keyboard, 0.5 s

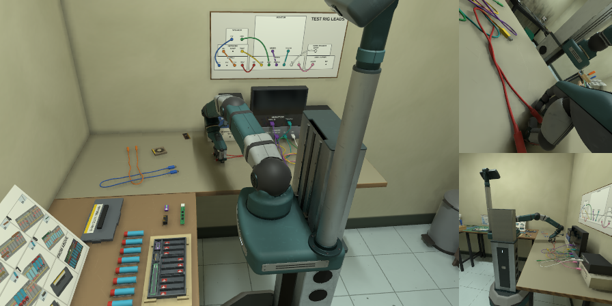R -32 818 1300, -8 99 -7, 45 -3 -89, 8, tips 17 30 106, 18 64 107, 6 43 74. Base. Camera 1633, 1 51 86, 100 -2 0

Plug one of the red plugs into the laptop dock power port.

> x7 thumb 0 -2 1 index 0 -3 1
